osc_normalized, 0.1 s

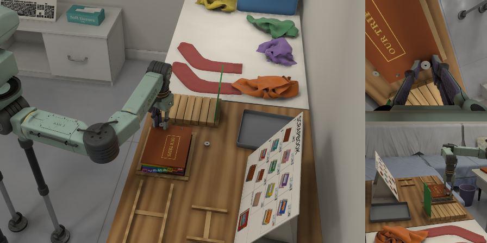R 622 334 73, 0 0 -100, -97 23 0, 27. Base. Camera 1116 -771 1191, -25 69 -68, 93 36 1

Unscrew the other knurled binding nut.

[0.001, 0.003, 0.000, 0.001, 0.000, -0.268, 0.51, 0.000, 0.000, 0.000]
